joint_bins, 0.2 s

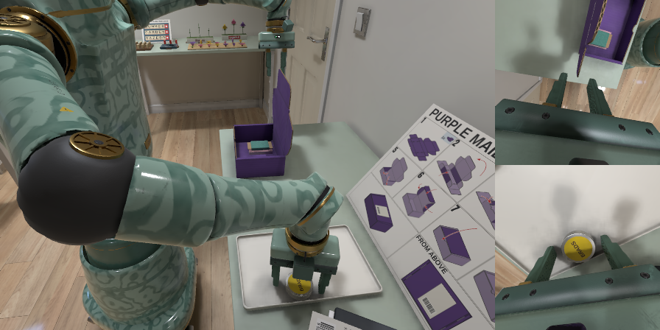R joints 85 58 -104 84 105 -75 -24, 495 -396 20, 1 0 -100, 96 -28 1, 75. L joints 113 43 -108 84 139 -91 -26, 552 227 237, -1 -22 -98, -100 1 1, 34. Torso joints 310. Base. Camera 374 -680 505, 7 81 -58, 100 -9 -1

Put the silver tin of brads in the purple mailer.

128 128 128 128 128 128 128 114 128 128 128 128 128 128 128 80 128 128 128 128
